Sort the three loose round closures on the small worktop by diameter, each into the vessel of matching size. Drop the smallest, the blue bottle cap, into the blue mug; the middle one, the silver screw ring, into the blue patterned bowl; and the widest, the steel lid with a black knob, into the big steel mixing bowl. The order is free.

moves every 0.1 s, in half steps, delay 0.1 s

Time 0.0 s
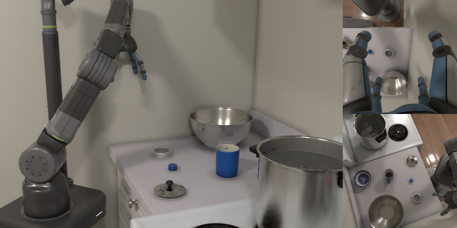C516 R457570649500600500542500591150t500414647i586500647m500586647r414500647e446552569

hold
R504510498500502500500t500506500i494500500m500494500r506500500
R512526494500504500500t500512500i489500500m500489500r511500500
R526548488500512500500t500511500i489500500m500489500r511500500
R540568484500520500500t500509499i490500499m500490499r510500499
R552580482500532500500t500506500i489500500m500489500r511500500
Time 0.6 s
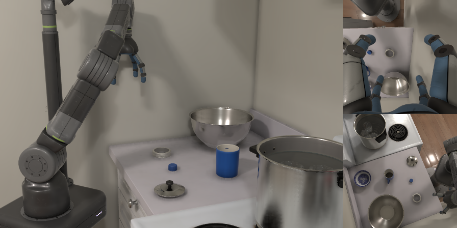C516 R459574648500600500544500590134t500425647i575500647m500575647r425500647e447552567

R558586482500540500500t500505500i489500500m500489500r511500500
R562584482500546500500t500505500i488500500m500488500r512500500
R562582484500548500500t500507500i489500500m500489500r511500500
R564578486500548500500t500508500i489500500m500489500r511500500e506506478
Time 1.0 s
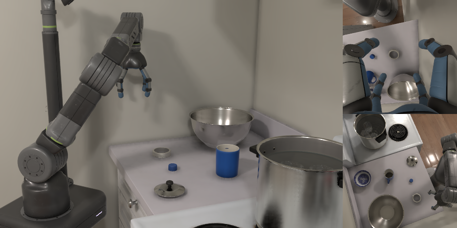C516 R467587645500600500561500579113t500433647i562500647m500562647r438500647e450554560

R562578488500548500500t500508500i495500500m500495500r505500500
R564580488500548500500t500509500i496500500m500496500r504500500
R564582488500548500500t500509500
R566590488500548500500t500500499i493500499m500493499r507500499
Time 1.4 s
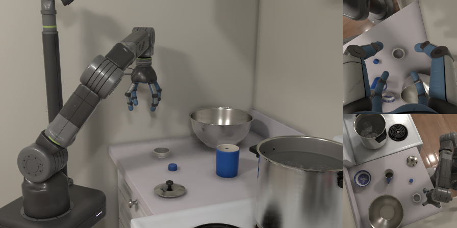C516 R477599643500600500580500560094t500443647i553500647m500553647r447500647e452555557

R566596488500548500500t500508499i481500497m500481497r519500497
R560604490500544498500t500503500i497500500m500497500r503500500
R552604492500538498500t500502501i506500501m500506501r494500501
R536594494502526498500
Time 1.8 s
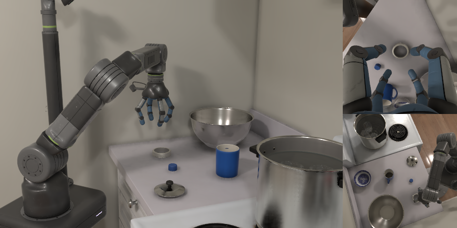C516 R488614641499600499593501537075t500451646i541500645m500541645r459500645e455558556

R524578496502516500500t500499500
R510554498
hold
hold
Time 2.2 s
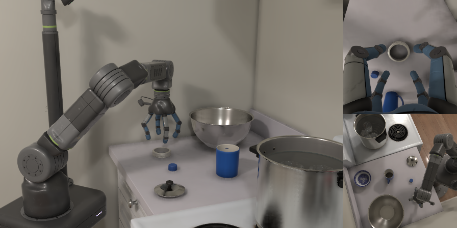C516 R493628640500600500597500525086t500449647i550500647m500550647r450500647e458561556

hold
hold
R500516496e496496500
R500534494e500500498
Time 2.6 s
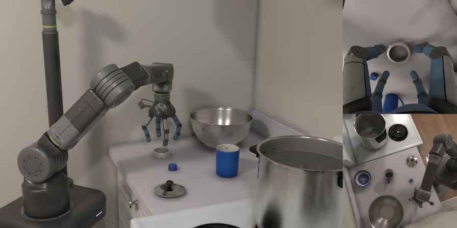C516 R493629640500600500597500525086t500449647i551500647m500551647r449500647e459562555

R500550494
R498556496
R500550498
R498538498
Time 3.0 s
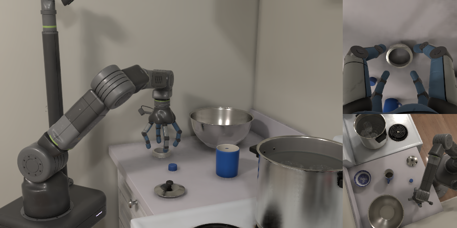C516 R493637640500600500597500525086t500449647i551500647m500551647r449500647e459562555

R500522500
hold
hold
hold
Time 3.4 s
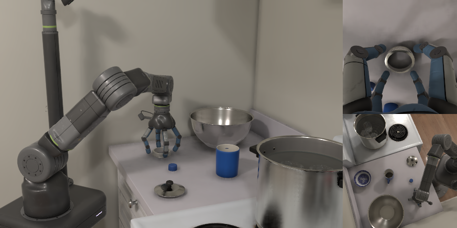C516 R493641639500600500597500525086t500449647i551500647m500551647r449500647e460563555

hold
R500504500t500506500i494500500m500494500r506500500
R500506500t500511500i489500500m500489500r511500500
Rt500512500i488500500m500488500r512500500
Rt500504499i494500499m500494499r506500499
Rt500507498i489500497m500488497r511500497
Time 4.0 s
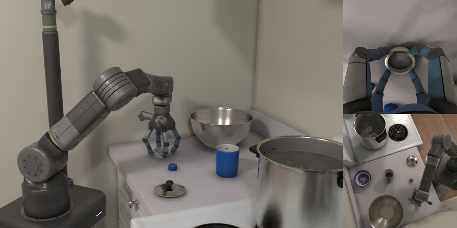C516 R493641639500600500597500525069t500458647i543500647m500543647r458500647e461563555

Rt500512496i482500494m500481494r518500494
Rt500513496i481500494m500481494r519500494
Rr518500495
R502492500t500512497m500482495
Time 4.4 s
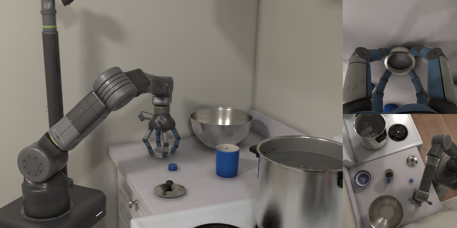C516 R493642639500600500597500525066t500459646i541500646m500541646r459500646e461563555

R504480498
R512460494500504498500
R524440486500506494500
R546424476502512490500
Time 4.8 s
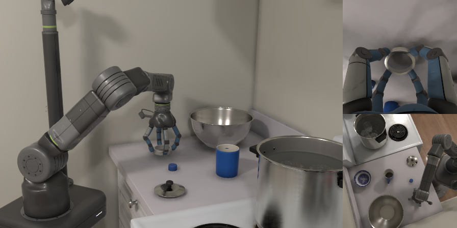C516 R494638639500600500597500524066t500459646i541500646m500541646r459500646e460563555

R570416464504516486500
R590418454504522482500
R604424446506524478500
R612432444508526476500
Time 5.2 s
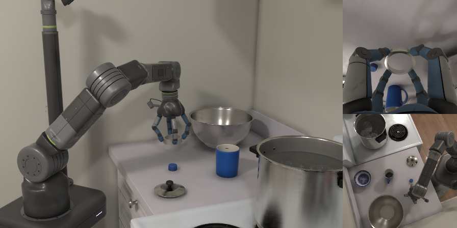C516 R505625633508600502598492515066t500459646i541500646m500541646r459500646e457560552

R620442444508526476500
R624450444510528476500
R626456444510528476500
R628462444512528476500
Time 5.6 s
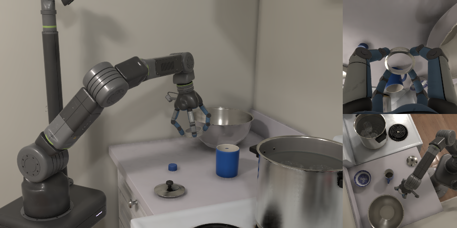C516 R522616626520598504598480502066t500459646i541500646m500541646r459500646e455559550

R630466446514528476500e512512498
R632472446514528476500
R634476448514528476500
R634480450516528476500
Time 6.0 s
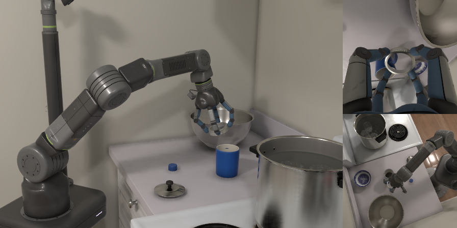C516 R546610616534594507593467483066t500459646i541500646m500541646r459500646e457561549

R636486452516526476500
R636492454518526476500
R638500456518524476500
R638506458518524476500
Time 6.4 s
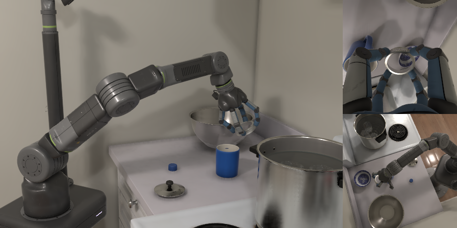C516 R568608608547588509585459466066t500459646i541500646m500541646r459500646e463567550

R638516462518524478500
R630528468518522480500
R616540474516518482500
R592548482512512486500
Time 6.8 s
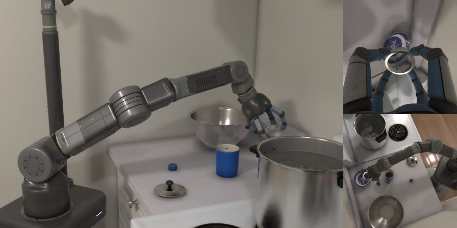C516 R589610602558581511574454452066t500459646i541500646m500541646r459500646e471577555

R566548492508508490500
R540540498
R520524500
hold
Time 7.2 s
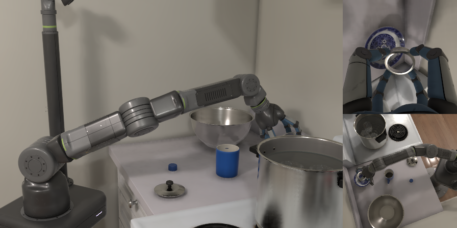C516 R600617600562578512570453446066t500459646i541500646m500541646r459500646e477586561

hold
hold
R504516500
R510532500
R516548502i482501495m499482495r518499495
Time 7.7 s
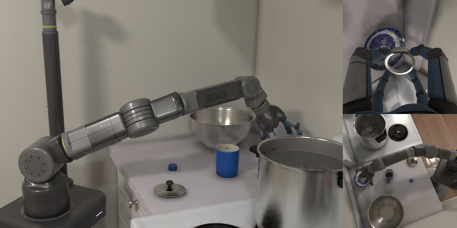C516 R601618600563577512569452446066t500459646i541500646m500541646r459500646e477587561

R516552502498500502500
R514546502
R512534502
R508522502
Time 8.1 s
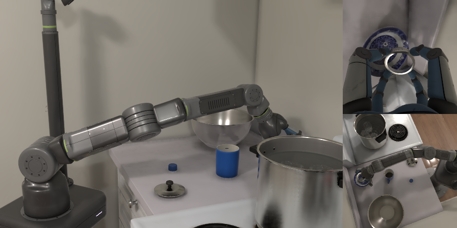C516 R603625600562577512570452446066t500459646i541500646m500541646r459500646e479591562

hold
hold
hold
hold
